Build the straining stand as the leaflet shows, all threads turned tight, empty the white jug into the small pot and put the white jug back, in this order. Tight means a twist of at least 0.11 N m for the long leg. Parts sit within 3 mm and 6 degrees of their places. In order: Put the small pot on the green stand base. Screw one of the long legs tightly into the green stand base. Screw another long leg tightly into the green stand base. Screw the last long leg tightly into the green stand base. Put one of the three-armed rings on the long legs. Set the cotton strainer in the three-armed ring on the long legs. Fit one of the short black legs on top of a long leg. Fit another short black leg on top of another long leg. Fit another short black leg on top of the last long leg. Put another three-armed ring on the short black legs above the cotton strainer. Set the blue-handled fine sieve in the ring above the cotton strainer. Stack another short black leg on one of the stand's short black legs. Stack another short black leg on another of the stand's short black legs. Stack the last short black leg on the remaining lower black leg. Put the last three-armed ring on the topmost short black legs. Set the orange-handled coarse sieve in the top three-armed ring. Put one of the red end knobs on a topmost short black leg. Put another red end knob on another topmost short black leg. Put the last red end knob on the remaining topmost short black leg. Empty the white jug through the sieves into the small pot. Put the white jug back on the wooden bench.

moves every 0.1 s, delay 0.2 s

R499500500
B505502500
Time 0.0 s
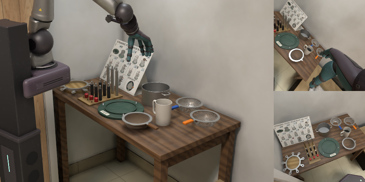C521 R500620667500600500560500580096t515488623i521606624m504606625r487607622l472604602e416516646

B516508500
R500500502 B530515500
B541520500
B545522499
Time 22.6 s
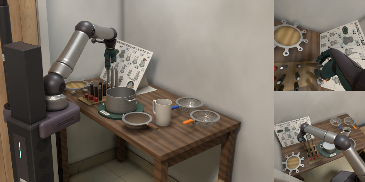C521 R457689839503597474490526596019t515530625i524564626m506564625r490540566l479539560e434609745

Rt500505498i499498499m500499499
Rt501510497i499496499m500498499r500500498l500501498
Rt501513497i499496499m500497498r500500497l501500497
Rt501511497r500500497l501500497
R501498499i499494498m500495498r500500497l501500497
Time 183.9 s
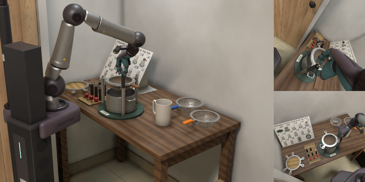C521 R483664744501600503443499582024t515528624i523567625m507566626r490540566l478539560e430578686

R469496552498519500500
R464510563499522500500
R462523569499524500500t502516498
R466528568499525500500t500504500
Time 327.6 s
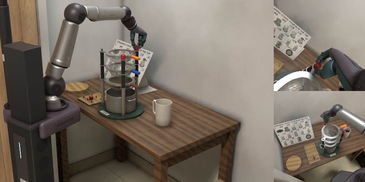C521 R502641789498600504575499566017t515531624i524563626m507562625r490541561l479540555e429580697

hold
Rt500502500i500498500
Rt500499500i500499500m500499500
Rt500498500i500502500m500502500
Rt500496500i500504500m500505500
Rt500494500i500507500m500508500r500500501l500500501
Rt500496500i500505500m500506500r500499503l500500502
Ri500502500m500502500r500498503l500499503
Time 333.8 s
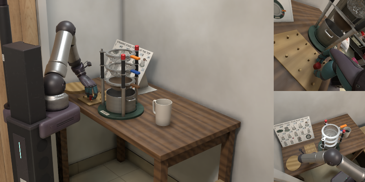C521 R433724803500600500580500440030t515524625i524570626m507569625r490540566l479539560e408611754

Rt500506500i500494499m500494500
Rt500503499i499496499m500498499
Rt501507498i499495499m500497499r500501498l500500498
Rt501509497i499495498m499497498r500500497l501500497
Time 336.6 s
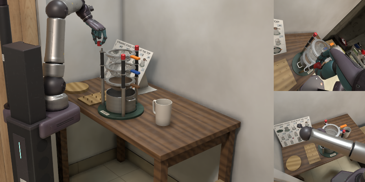C521 R449635786501600500593499463017t514530624i524562625m507563625r490542558l479541552e407578708

Rt501508498m500497499r500501498
hold
hold
hold
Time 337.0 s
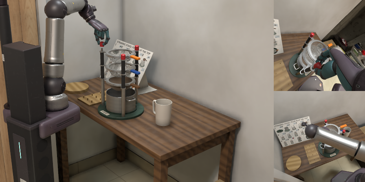C521 R453634782500600500593500463017t515530624i524562626m506563625r490543556l478542551e407576703

R500502499502500499500
R499504498503500498500
R499505498
R499506498
R500508499
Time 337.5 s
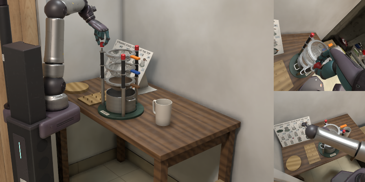C521 R453635782501600501593499463017t515530624i524562626m506563625r490543556l478542551e407576703

R500510499
R500511498
R500511498
R501508498
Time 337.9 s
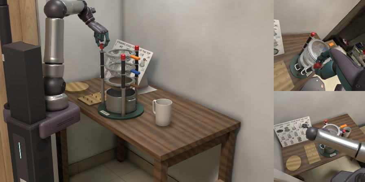C521 R452638782502600502593499463017t515530624i524562626m506563625r490543556l478542551e407576702

R501505499
hold
R500501498
hold
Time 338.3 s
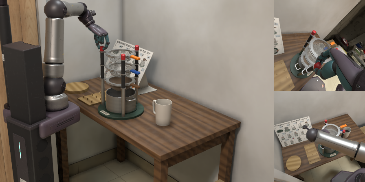C521 R452641782502600502593499463017t515530624i524562626m506563625r490543556l478542551e407576703

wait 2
Rt501506499i499496499m500498500
Rt500502500i500499500m500499500
Rt500499500i500501500m500501500
Rt500497500i500503500m500503500
Rt500495500i500505500m500505500
Rt500495500i500507500m500505500r500498503l501498502
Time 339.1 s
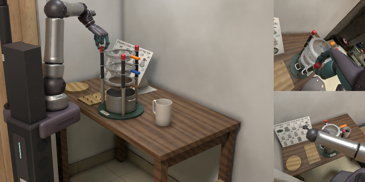C521 R452641782502600502593499463018t514529624i524563626m506563625r490543556l478542551e407576703

Rt501497500i500505499r500499503l500499503
Ri500502499r500498506l500498506
Rr500499504
Rl500500503
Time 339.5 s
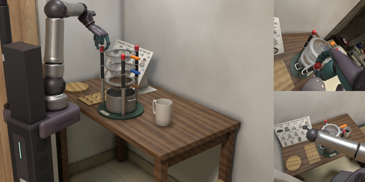C521 R452641782502600502593499463030t515524624i524569626m506569625r490542558l479540553e407576703

Rr500500502l501500502
Rr500500502
Rr500500502
Rr500500502l500500501
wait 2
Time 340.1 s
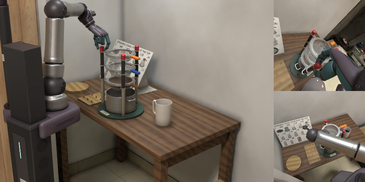C521 R452641782502600502593499463030t515524624i524570625m506569625r490541565l479539559e407576703

hold
R501499498
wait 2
R500491498
R500483498
R500476498
R500475498
R500481498
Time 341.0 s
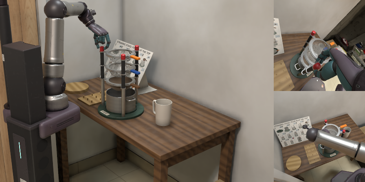C521 R453639782502600502593499463030t515524624i524570625m506569625r490541566l479539559e407576702

hold
hold
hold
hold
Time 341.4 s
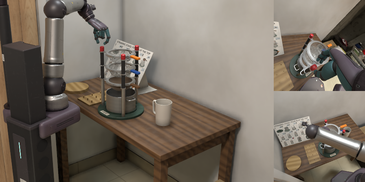C521 R452633782502600502593499463030t515524624i524570625m506569625r490541566l479539559e406576702

hold
Rt500496501i500505502m500502501r500499501
Rt499485502i499516503m500512502r500497512l501498505
Rt500473501i498528501m499524502r498508538l501500525
Rt500470498i497527497m498530500r497539553l497524545
Rt501479496i498518496m498524498r496565539l491558538
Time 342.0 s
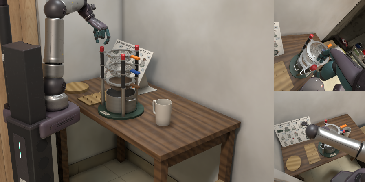C521 R452632782502600502593499463041t515519626i524577627m506573626r490539569l479539561e406576702

Rr499549516l492561515
Rt500496499r501524500l496536497
Rr501512498l501512495
Rl501506497
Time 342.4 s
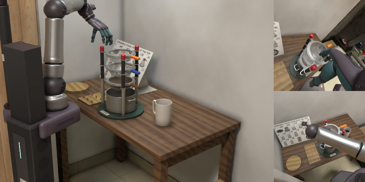C521 R452633782502600502593499463096t515489623i521604625m504605626r487595624l472590609e406576702

R504497497r500505499
R509494494500500501500
R522490487501500502500
R537486479501500503500
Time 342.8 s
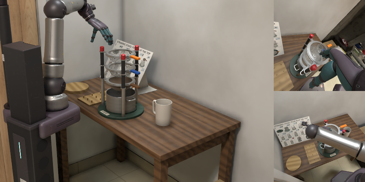C521 R453632782502600502593499463096t515488623i521605624m504606625r488607622l472604602e406576702

R552486470502500504500
R562489464502500504500
R568495459502500504500
R571499457502499504500
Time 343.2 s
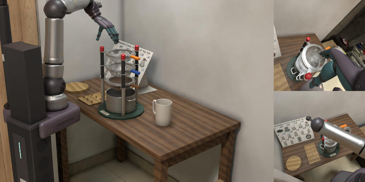C521 R463629776499600503593502463096t515488623i521605624m504606625r488607621l472604602e407575698

R571503456504498503500
R570505455507496501500
R569509453513492499500
R568513451519487497500
